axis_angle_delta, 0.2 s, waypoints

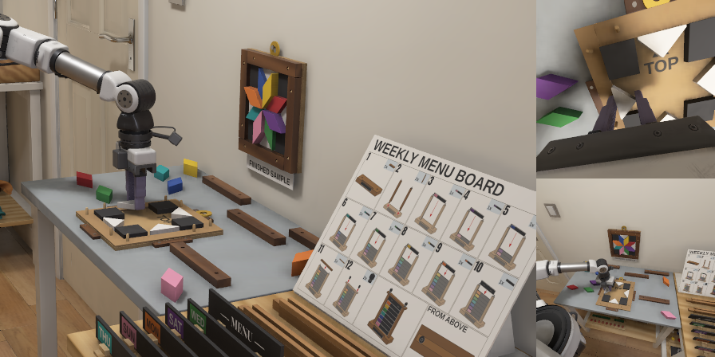R 607 117 33, 0 0 -100, 21 -98 0, 32. Base. Camera 294 -1666 598, 31 91 -27, 95 -31 4

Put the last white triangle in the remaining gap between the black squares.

position: 0.2 0.1 -0.2; rotation: 0.30 0.91 0.27 1.9; gripper: 2.5
base: 0.0 0.0 0.0
